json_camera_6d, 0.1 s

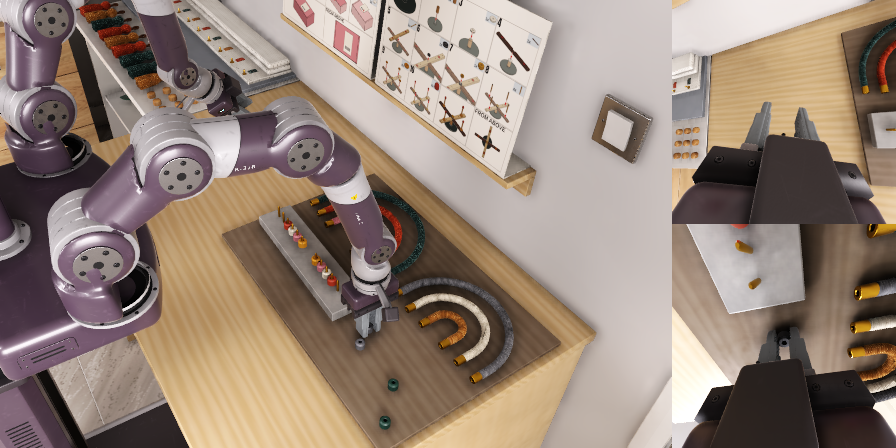R 62 194 1196, 0 74 67, 86 -35 38, 18. L -203 -259 1428, 49 20 85, 30 88 -38, 36. Base. Camera 973, 0 -74 -67
{"right": {"position": [0.062, 0.194, 1.196], "rotation": [-0.511, -0.577, 0.637, 0.860, -0.345, 0.377], "gripper": 0.018}, "left": {"position": [-0.203, -0.259, 1.428], "rotation": [0.819, -0.437, -0.372, 0.297, 0.877, -0.378], "gripper": 0.036}, "base": [0.000, 0.000, 0.000]}

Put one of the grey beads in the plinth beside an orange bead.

{"right": {"position": [0.061, 0.185, 1.188], "rotation": [-0.511, -0.577, 0.637, 0.860, -0.346, 0.376], "gripper": 0.012}, "left": {"position": [-0.203, -0.259, 1.428], "rotation": [0.819, -0.438, -0.372, 0.297, 0.877, -0.378], "gripper": 0.036}, "base": [0.000, 0.000, 0.000]}
